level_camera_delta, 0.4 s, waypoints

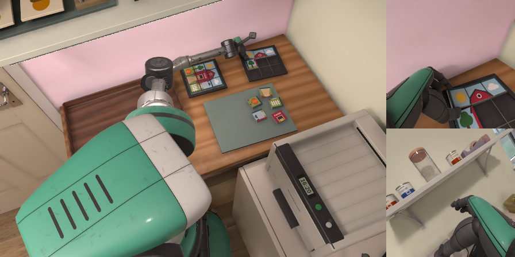R 364 718 48, 57 15 81, 81 -26 -52, 96, tips 15 -12 123, 21 106 124, 4 106 125, -13 107 122, -28 104 102. L 162 1058 989, 49 86 10, 20 0 -98, 28, tips 15 -16 125, 15 -73 125, 6 -45 62, -10 -43 56, -22 -42 51. Base. Camera 1096, -6 87 49, 100 7 0

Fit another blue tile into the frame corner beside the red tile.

R500500500t500500500 L500502500500500500485t501489498i501510498m500500500r500500500l500500500 B500500500
